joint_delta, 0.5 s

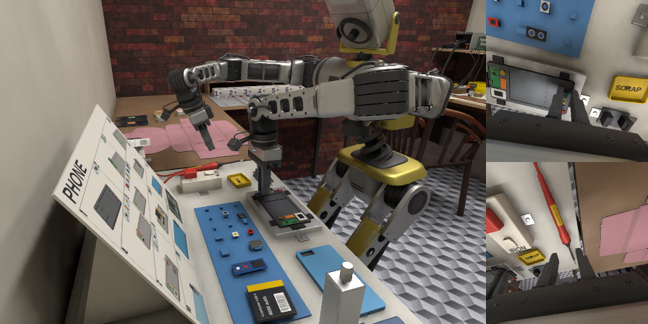R joints 93 30 -93 75 -71 102 -127, 465 -157 87, -34 4 -94, -11 -99 0, 33. L joints 100 26 -108 107 94 -79 -107, 397 80 32, 0 7 -100, -10 -99 -7, 15. Torso joints 318. Base. Camera 743 719 409, -38 -84 -39, -91 41 0

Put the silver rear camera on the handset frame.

L499519517433505494416504 B500500500
